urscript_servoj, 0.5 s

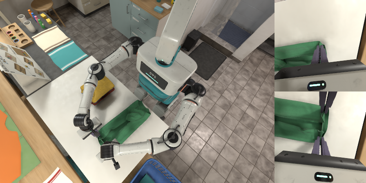R joints 86 7 -83 49 -89 86 -47, 597 -31 39, 0 18 -98, 100 -4 -1, 6. L joints 93 14 -98 55 -79 82 127, 600 93 40, 0 -12 -99, 100 -3 1, 4. Torso joints 358. Base. Camera 553 207 980, -35 -26 -90, -70 71 7
servoj([1.5035, 0.1244, -1.4523, 0.8556, -1.5609, 1.4930, -0.8118]) # right
rq_move(242) # right
servoj([1.6221, 0.2528, -1.7028, 0.9517, -1.3724, 1.4239, 2.2182]) # left
rq_move(248) # left
set_torso([0.358])
set_base([0.000, 0.000, 0.0000])

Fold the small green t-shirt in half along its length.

servoj([1.5920, 0.2870, -1.4273, 1.2697, -1.5752, 1.5225, -0.5593]) # right
rq_move(252) # right
servoj([1.7560, 0.4263, -1.6820, 1.3449, -1.4023, 1.4200, 2.4412]) # left
rq_move(251) # left
